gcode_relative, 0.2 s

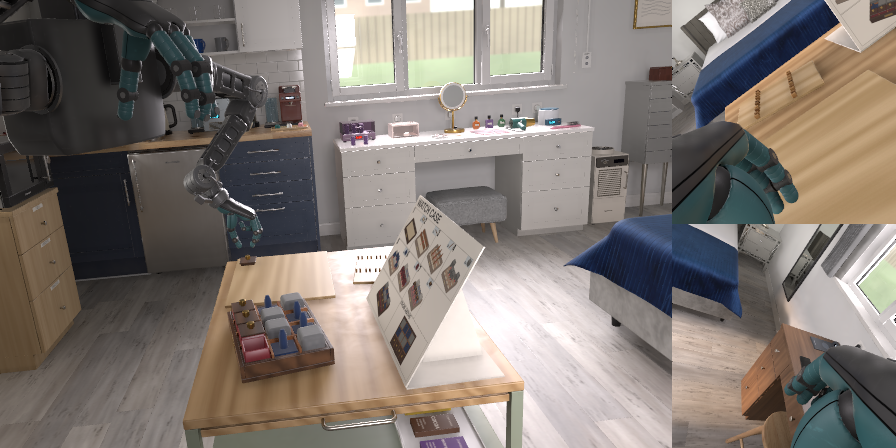R 598 -448 556, 0 0 -100, 100 0 0, 96, tips 15 -12 123, 21 106 124, 4 106 125, -13 107 122. L 123 339 110, 1 2 -100, -85 -52 -1, 22, tips 15 -28 125, 24 -66 125, 7 -65 126, -10 -40 66. Base. Camera 1032 -936 590, -42 87 -28, 91 41 -7

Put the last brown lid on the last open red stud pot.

T2 G91 G1 X-27.6 Y39.0 Z-1.8 A-0.6 B0.3 C-0.3 S22.3
